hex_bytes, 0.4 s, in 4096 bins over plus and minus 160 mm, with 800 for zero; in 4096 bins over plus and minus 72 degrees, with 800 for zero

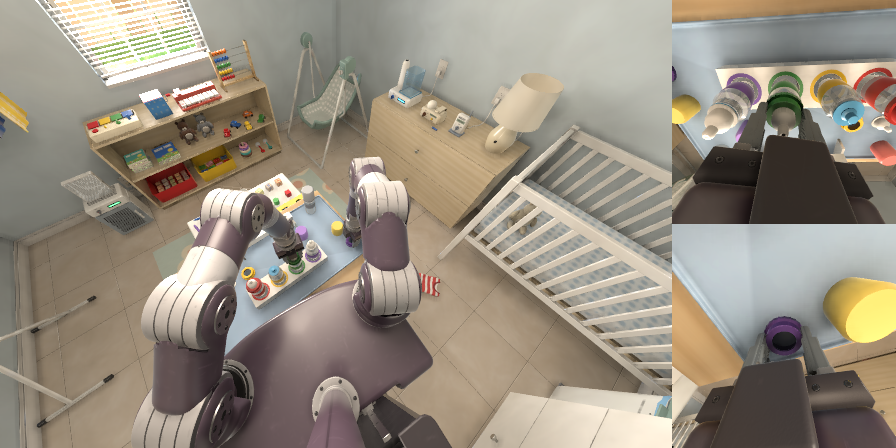R 73 921 484, -1 100 0, -47 0 88, 47. L -167 804 350, 0 100 2, -91 1 -42, 46. Base. Camera 945, 0 85 53, 100 0 0

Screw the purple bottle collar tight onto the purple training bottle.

8007FC7FE8008008009B37EA7F37CD7FC7FA84B9CA800800800
